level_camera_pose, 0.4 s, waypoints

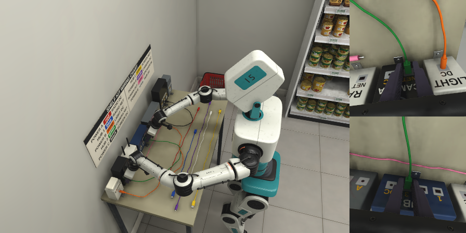R -261 1381 1141, -40 91 13, -31 0 -95, 19. L -354 1382 848, -34 93 11, -31 0 -95, 24. Base. Camera 1431, -5 72 69, 100 6 0
R435845535460591513469500405019 L412845462466593511469500405024 B500500500

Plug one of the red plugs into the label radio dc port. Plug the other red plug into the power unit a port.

R435844535460591513468500405027 L412844462466593510470500405027
